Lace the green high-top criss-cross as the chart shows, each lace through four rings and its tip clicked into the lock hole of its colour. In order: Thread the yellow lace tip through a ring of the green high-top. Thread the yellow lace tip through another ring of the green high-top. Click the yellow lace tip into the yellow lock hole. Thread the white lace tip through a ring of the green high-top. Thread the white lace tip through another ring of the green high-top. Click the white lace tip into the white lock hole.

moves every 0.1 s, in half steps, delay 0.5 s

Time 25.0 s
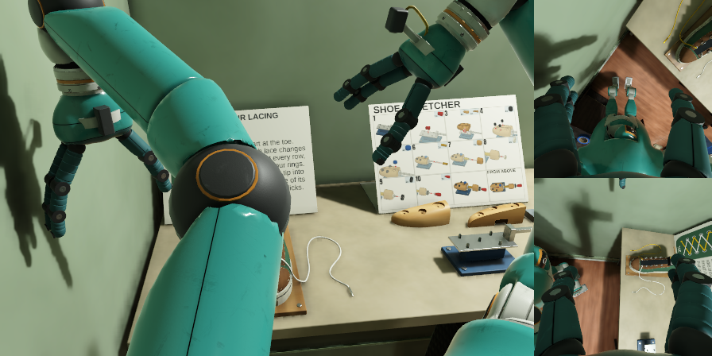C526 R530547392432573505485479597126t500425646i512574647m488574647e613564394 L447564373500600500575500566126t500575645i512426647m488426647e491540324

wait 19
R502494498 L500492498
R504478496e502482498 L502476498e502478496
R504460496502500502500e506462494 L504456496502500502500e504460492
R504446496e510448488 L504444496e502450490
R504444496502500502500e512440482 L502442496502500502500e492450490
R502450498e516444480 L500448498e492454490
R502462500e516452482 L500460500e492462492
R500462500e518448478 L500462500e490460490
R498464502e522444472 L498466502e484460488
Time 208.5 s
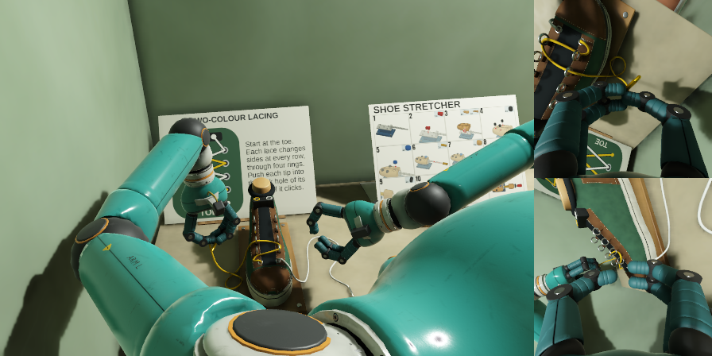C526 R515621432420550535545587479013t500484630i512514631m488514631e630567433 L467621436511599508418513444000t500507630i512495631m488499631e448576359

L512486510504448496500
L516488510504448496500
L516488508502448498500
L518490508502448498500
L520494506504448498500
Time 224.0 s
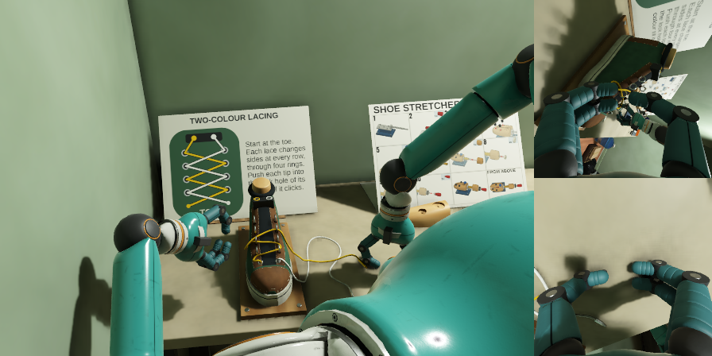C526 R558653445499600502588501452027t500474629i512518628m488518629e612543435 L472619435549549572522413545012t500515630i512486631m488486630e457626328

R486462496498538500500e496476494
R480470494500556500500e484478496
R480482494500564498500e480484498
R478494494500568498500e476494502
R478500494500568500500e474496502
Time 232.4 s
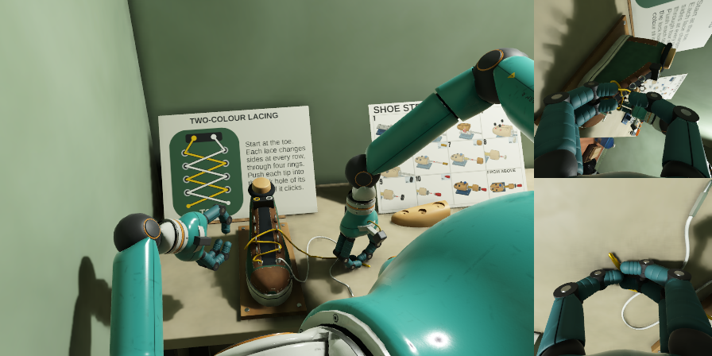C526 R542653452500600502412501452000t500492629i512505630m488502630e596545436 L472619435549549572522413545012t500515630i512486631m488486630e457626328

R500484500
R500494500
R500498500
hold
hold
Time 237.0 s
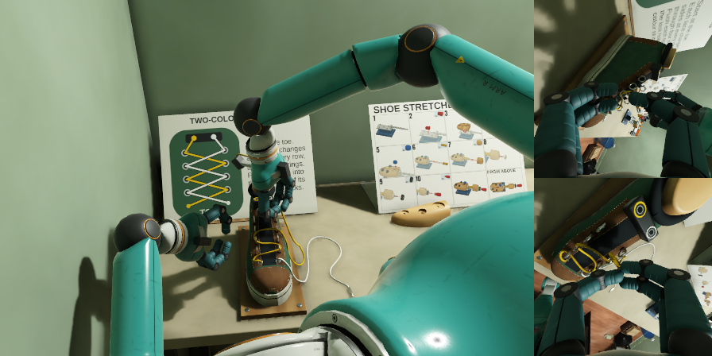C526 R497617450518596523546471584000t500492630i512505631m488502631e555534419 L471619435549549572522413545012t500515630i512486631m488486630e457626328

hold
hold
hold
R498502500500504498500 L500502506
R498502498502510498500 L500504516500504500500
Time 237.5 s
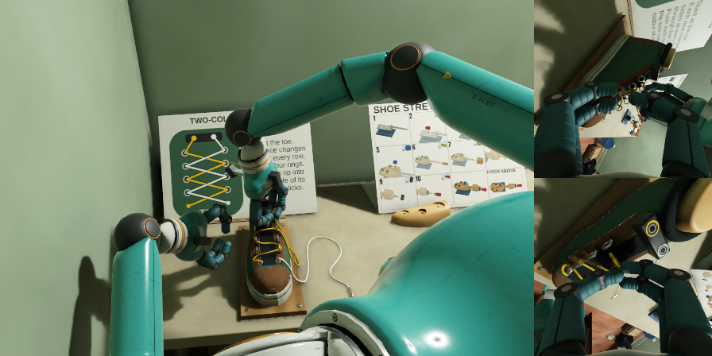C526 R495620451518595524546471584000t500492630i512505631m488502631e552537418 L472619435549549572522413545012t500515630i512486631m488486630e457626328

R496506496504520496500 L500508528500508500500
R494504496504526494500 L499512538502510500500
R492506496504520496500 L501514542502510500500
R492506498504512498500 L501512544500510502500
R492504500502506498500 L505508544500514502500
R490504504 L511504542500516500500
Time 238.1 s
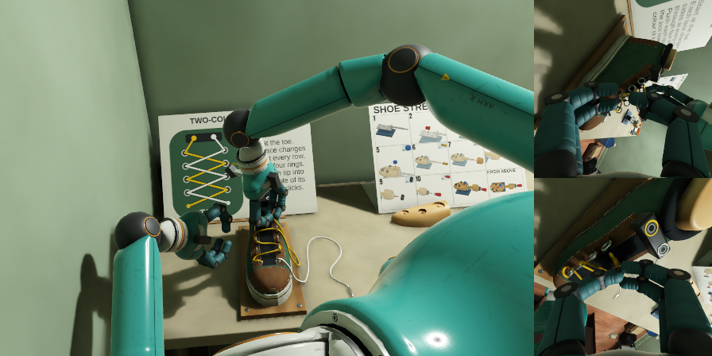C526 R494620450521595524552469579000t500492630i512505631m488502631e550539417 L472620438551549571523413544012t500515630i512486631m488486630e457624331

R488502504 L513502538500520500500
R486500502 L515500532500522500500
R486502504t500503498i500497498m500497498 L518494526500522500500
R488502504 L516494518500522502500
R492500502 L510494510500516502500
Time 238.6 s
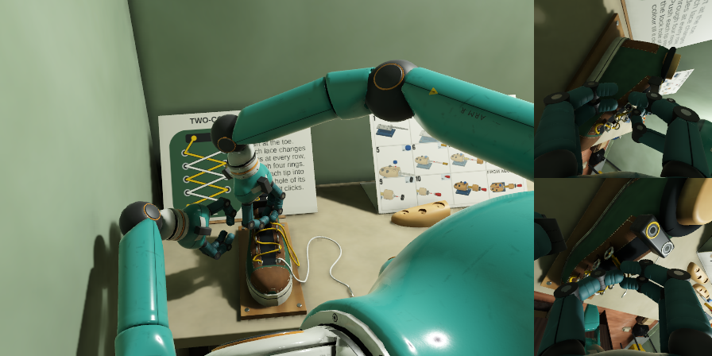C526 R492621450526594523560465572000t500492630i512505631m488502631e545544414 L473622450559549564529413540012t500515630i512486631m488486630e458616344

R496500500m500497499 L508496504500510500500
Rt500502499
hold
hold
hold
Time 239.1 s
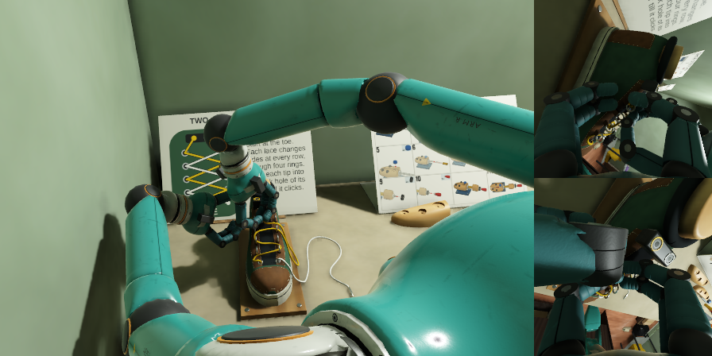C526 R489621451526594523560466572000t500492630i512505631m488502631e542548412 L478621456571549551537413533012t500515630i512486631m488486630e460603356

hold
hold
L502498500500504502500
L504498500502510504500
L508500500506518508500
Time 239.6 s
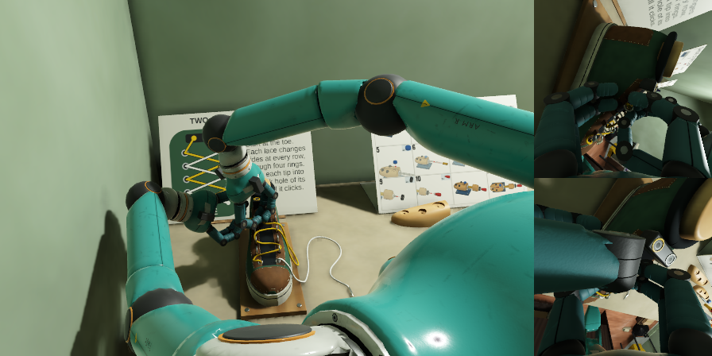C526 R489621451526594523560465572000t500492630i512505631m488502631e542548412 L479621456572549549537413532012t500515630i512486631m488486630e460602357

L512502498506522510500
L514498498504514508500
L516498496
L512502496
L506500498
hold
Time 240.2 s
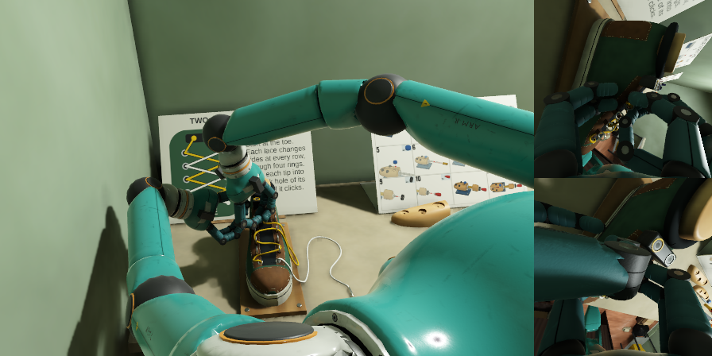C526 R489621451526594523560465572000t500492630i512505631m488502631e542548412 L480621456575551542545414525012t500515630i512486631m488486630e461597360

R500500502
hold
hold
L504500500t500496500i500504500m500504500
L506498500t500495500i500505500m500505500
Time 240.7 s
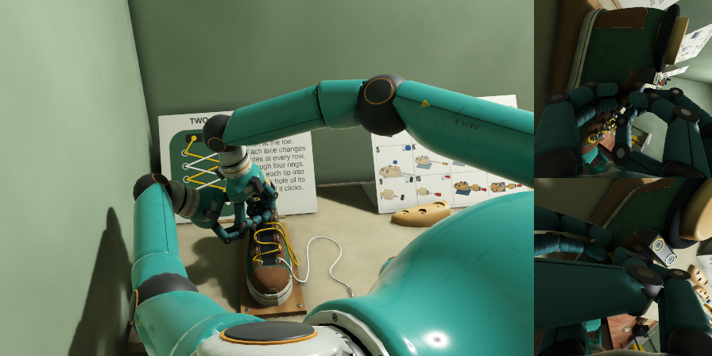C526 R489621451526594523560465572000t500492630i512505631m488502631e542548412 L483621455574553541547415523012t500515630i512486631m488486630e461598360

L504500500t500495500i500505500
Lt500496500i500505500m500505500
Lt500496499i500505500m500500501
Lt500495499i500505500
Lt500495499m500499500
